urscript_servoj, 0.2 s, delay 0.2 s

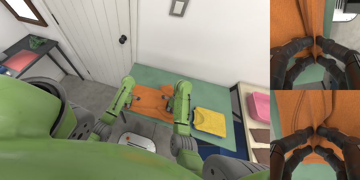R joints -7 -15 48 69 114 157 119, 403 -153 821, -24 0 -97, 97 1 -24, 0, tips 18 -8 147, 18 8 146, -18 5 147, -18 -11 147. L joints -7 -37 67 67 59 -144 65, 341 162 817, -24 0 -97, -97 -1 24, 0, tips 19 7 147, 18 -9 147, -18 -6 147, -18 10 147. Torso joints 734. Base. Camera 95 20 1564, 46 15 -87, 30 -95 0
servoj([-0.1156, -0.2604, 0.8400, 1.2020, 1.9913, 2.7363, 2.0771]) # right
rq_move(255) # right
set_thumb([0.018, -0.008, 0.147]) # right
set_index([0.018, 0.008, 0.146]) # right
set_middle([-0.018, 0.005, 0.147]) # right
set_ring([-0.018, -0.011, 0.147]) # right
servoj([-0.1135, -0.6440, 1.1652, 1.1772, 1.0259, -2.5184, 1.1284]) # left
rq_move(255) # left
set_thumb([0.019, 0.007, 0.147]) # left
set_index([0.018, -0.009, 0.147]) # left
set_middle([-0.018, -0.006, 0.147]) # left
set_ring([-0.018, 0.010, 0.147]) # left
set_torso([0.734])
set_base([0.000, 0.000, 0.0000])

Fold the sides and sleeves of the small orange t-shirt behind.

servoj([-0.1186, -0.2751, 0.8475, 1.2169, 2.0606, 2.6462, 2.1551]) # right
rq_move(158) # right
set_thumb([0.018, -0.032, 0.146]) # right
set_index([0.018, 0.032, 0.147]) # right
set_middle([-0.018, 0.033, 0.146]) # right
set_ring([-0.018, -0.032, 0.146]) # right
servoj([-0.1135, -0.6461, 1.1342, 1.2321, 0.9887, -2.4741, 1.0878]) # left
rq_move(156) # left
set_thumb([0.018, 0.032, 0.146]) # left
set_index([0.018, -0.032, 0.146]) # left
set_middle([-0.018, -0.033, 0.146]) # left
set_ring([-0.018, 0.032, 0.146]) # left
set_base([0.000, 0.000, -0.0006])
